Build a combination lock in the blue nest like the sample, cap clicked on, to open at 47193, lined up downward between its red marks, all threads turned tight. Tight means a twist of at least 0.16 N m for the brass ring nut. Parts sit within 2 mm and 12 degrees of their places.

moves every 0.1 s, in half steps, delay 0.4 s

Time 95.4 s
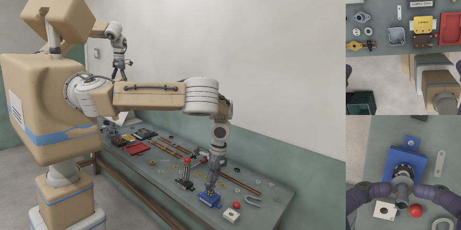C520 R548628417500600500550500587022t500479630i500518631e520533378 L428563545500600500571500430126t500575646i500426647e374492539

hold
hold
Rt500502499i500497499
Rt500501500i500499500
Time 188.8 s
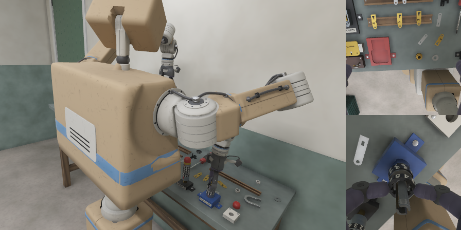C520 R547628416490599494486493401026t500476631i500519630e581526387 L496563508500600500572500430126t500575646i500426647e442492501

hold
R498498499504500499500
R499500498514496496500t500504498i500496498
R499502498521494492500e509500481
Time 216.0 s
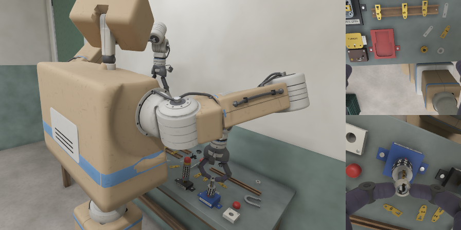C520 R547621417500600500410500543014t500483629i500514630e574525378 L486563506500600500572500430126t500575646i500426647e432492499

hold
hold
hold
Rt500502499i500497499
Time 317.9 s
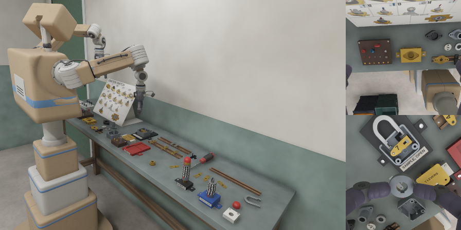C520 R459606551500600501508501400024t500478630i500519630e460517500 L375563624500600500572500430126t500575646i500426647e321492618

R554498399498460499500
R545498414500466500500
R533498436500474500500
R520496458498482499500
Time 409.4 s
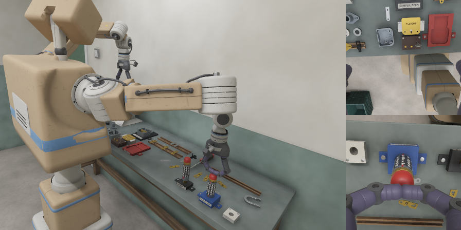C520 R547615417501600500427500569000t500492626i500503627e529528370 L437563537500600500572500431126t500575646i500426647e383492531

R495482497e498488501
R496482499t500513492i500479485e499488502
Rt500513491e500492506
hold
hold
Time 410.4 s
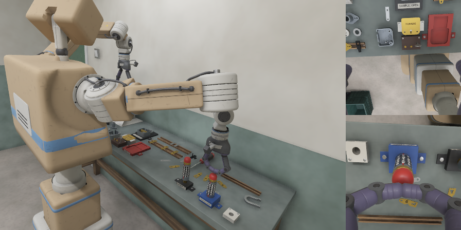C520 R548612417500600500427500569000t500493629i500503629e529526370 L437562537500600500572500431126t500575646i500426647e383492531

Ri500518502
hold
hold
hold
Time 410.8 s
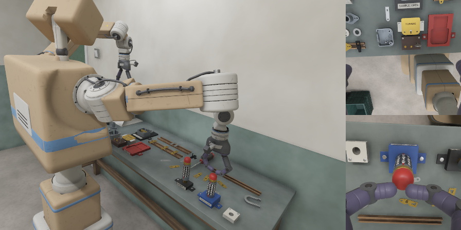C520 R547612417500600500427500569018t500480630i500515629e529526370 L437562537500600500572500431126t500575646i500426647e383492531

Rt500502499i500499500
Ri500499500
hold
hold
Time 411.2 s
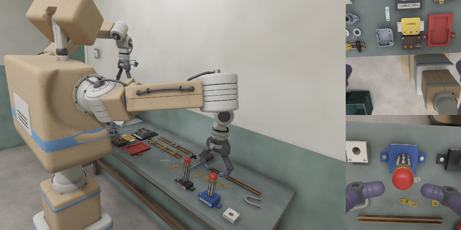C520 R547612417500600500427500569040t500471631i500528631e529526370 L437562537500600500572500431126t500575646i500426647e383492531

hold
R496508499
R496520499
R498524499
R498522501
R496512499
R496502499
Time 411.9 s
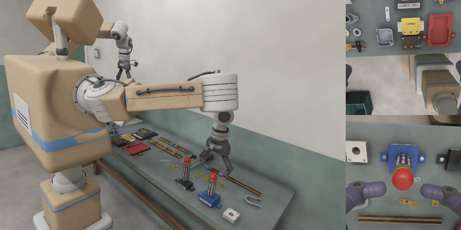C520 R547613417500600500427500569037t500473630i500527631e529527370 L437562537500600500572500431126t500575646i500426647e383492531

hold
hold
Rt500504500i500495500
hold
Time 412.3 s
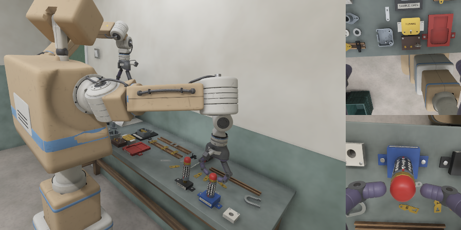C520 R547618417500600500427500569037t500473630i500527631e529529370 L437563537500600500572500431126t500575646i500426647e383492531

Rt500504500i500495500
Rt500503500i500495500
hold
Rt500498500i500499500
Rt500500498i500497498
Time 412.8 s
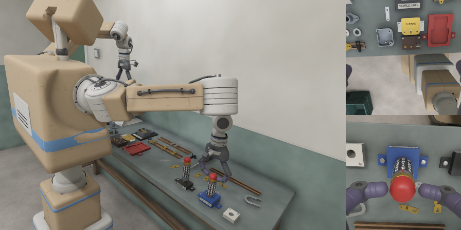C520 R547618417500600500427500569031t500475630i500524631e529529370 L437562537500600500572500431126t500575646i500426647e383492531

Rt500502498i500494497
hold
Rt500504499i500494498
hold
Rt500504499
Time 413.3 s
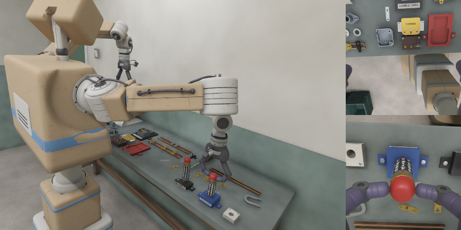C520 R547618417500600500427500569027t500476630i500520631e529529370 L437562537500600500572500431126t500575646i500426647e383492531

Rt500504499i500494498
hold
R498492501
R498490501
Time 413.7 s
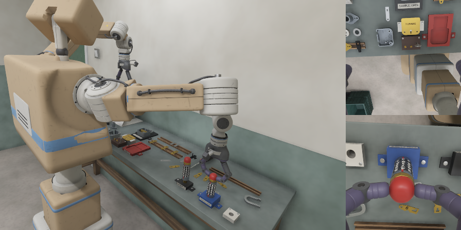C520 R547618417500600500427500569025t500477630i500519630e529529370 L437562537500600500572500431126t500575646i500426647e383492531

hold
hold
hold
R498496499
R498500499
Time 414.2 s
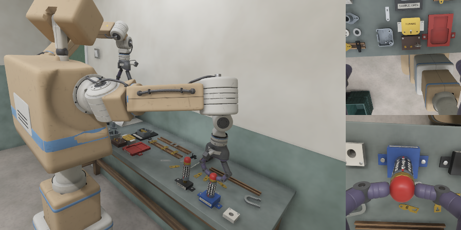C520 R547618417500600500427500569025t500478630i500519631e529529370 L437563537500600500572500431126t500575646i500426647e383492531

R496504499
R496504501
hold
R498500501
hold
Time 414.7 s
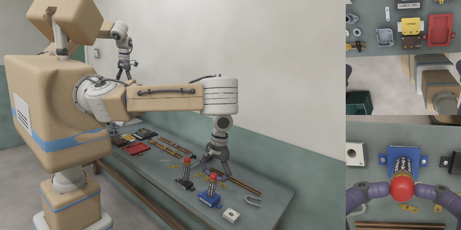C520 R548618417500600500427500569024t500478630i500519631e529529370 L437562537500600500572500431126t500575646i500426647e383492531

hold
Rt500502499i500497499
Rt500500501i500499500
Rt500498500i500502500
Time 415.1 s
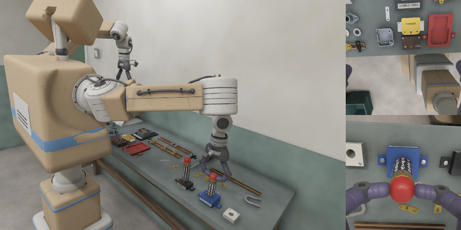C520 R547619417500600500427500569024t500478629i500519630e529529371 L437563537500600500572500431126t500575646i500426647e383492531

Rt500496500i500504500
Rt500491501i500510500
Rt500493501i500510501
Rt500497500i500506500
Ri500502500
hold
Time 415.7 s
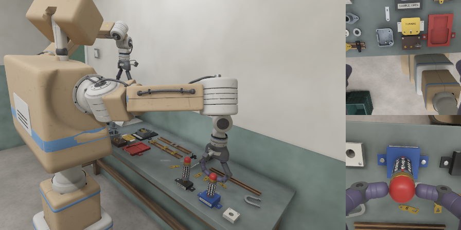C520 R548619417500600500427500569030t500474630i500521630e529529371 L437563537500600500572500431126t500575646i500426647e383492531

Rt500501500
R498496499
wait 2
R496474499t500498500i500502500
R496450499
R496430499e494468500
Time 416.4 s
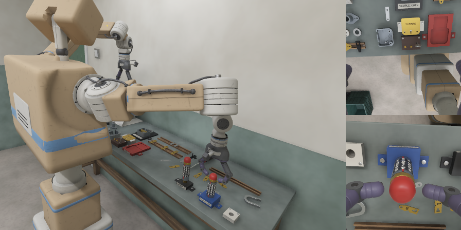C520 R548619417500600500427500569042t500470630i500529630e529529371 L437562537500600500572500431126t500575646i500426647e383492531

R496422501e490454503
R496418501e486442510
R496418501e486446510
R498432499e486454510
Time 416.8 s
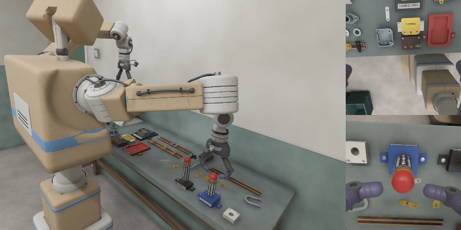C520 R547613417500600500427500569045t500469630i500530630e529528370 L437563537500600500572500431126t500575646i500426647e383492531

R498450499e488464511
R498472499e494480510
hold
hold
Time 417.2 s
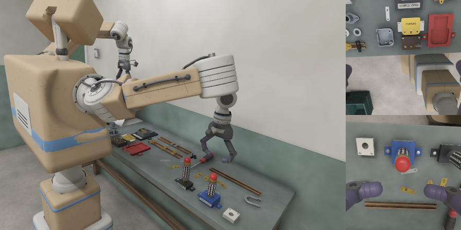C520 R547596417500600501427500569045t500469630i500531630e526517369 L437562537500600500572500431126t500575646i500426647e383492531

hold
hold
hold
hold
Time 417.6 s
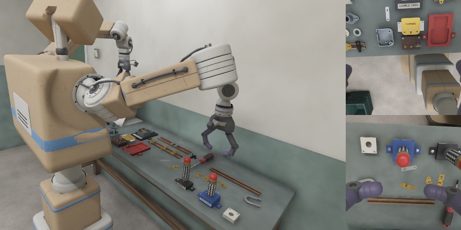C520 R548591417500600500427500569045t500469630i500531630e524512370 L437562537500600500572500431126t500575646i500426647e383492531

hold
hold
hold
hold
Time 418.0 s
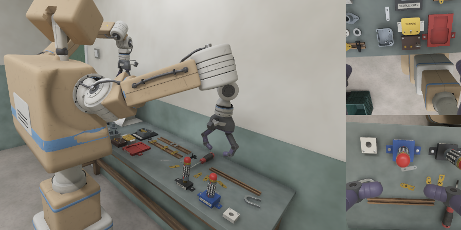C520 R548591417500600500427500569045t500469630i500531630e524512370 L437563537500600500572500431126t500575646i500426647e383492531

hold
hold
hold
hold
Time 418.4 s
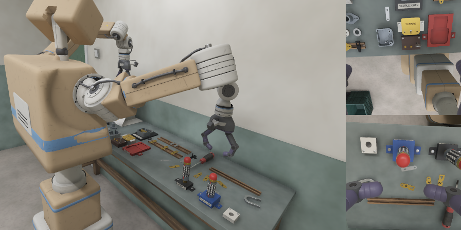C520 R548591417500600500427500569045t500469630i500531630e524512370 L437562537500600500572500431126t500575646i500426647e383492531

done
